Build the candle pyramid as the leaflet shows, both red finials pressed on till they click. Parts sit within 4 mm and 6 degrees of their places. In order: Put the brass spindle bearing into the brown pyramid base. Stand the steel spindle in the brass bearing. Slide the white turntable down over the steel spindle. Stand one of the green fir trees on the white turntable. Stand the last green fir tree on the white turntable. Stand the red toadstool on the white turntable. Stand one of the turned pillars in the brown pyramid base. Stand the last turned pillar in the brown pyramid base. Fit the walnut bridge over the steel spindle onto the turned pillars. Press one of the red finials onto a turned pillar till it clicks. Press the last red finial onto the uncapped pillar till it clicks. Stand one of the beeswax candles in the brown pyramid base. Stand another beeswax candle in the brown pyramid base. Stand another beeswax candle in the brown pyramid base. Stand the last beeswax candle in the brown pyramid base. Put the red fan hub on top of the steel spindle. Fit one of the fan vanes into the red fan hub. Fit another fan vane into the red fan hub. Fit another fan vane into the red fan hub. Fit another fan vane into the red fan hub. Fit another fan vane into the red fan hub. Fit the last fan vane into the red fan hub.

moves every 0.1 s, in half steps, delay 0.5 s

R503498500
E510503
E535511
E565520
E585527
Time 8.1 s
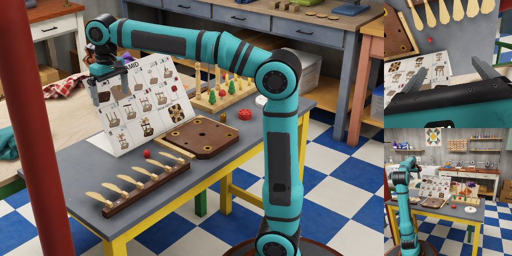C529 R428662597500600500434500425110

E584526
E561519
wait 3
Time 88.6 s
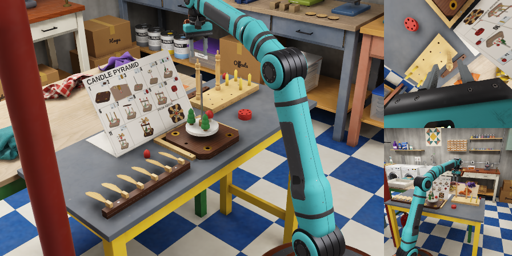C529 R500665709501600495404500471044

hold
hold
hold
hold
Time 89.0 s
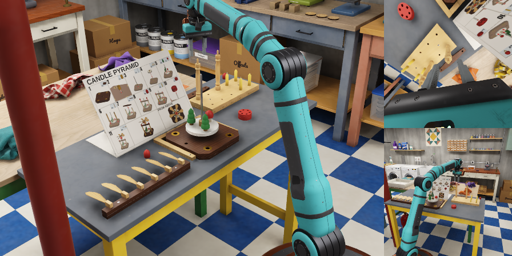C529 R499667711500600499405500470044

hold
R499496496
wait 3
R501520496
R501544496
R501564498
R501566498
R501556498
R499542496
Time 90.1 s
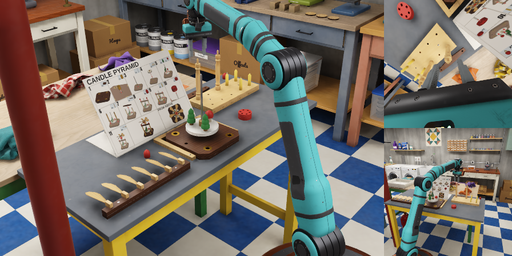C529 R499668711500600500405500470044

R499528496
R499518496
hold
hold
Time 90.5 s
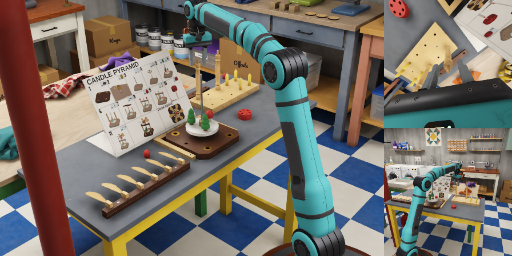C529 R499680712500600499405500470044

hold
R501496498502500501460
R501498498502500501460
R501498498500500500460
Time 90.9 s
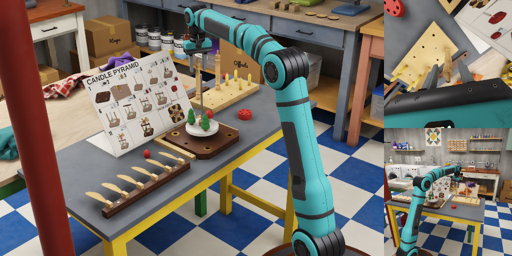C529 R499685711500600499405500470044

hold
hold
R501496496500500500476
hold
hold
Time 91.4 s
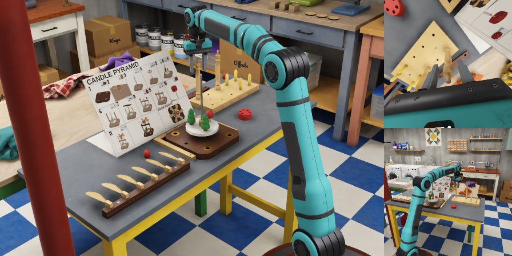C529 R499685711500600500405499470034

R499486496
R499466497
R502452486
R509452465
